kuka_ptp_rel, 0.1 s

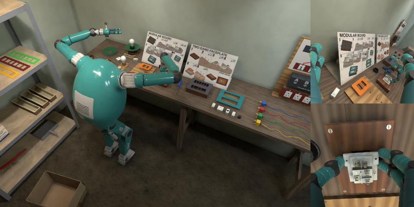R joints 78 72 -61 105 87 -85 -132, 476 -274 872, -1 1 -100, -100 -3 1, 54, tips 0 -37 145, 12 33 146, -12 33 147. L joints 35 88 -7 118 133 -17 71, 533 213 1163, 64 -76 -7, -70 -62 35, 126, tips 0 75 145, 12 -74 147, -12 -74 147. Torso joints 445. Base. Camera -862 -991 2171, 58 35 -73, 51 -86 0

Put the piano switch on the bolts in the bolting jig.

R: GRIP(39.1)
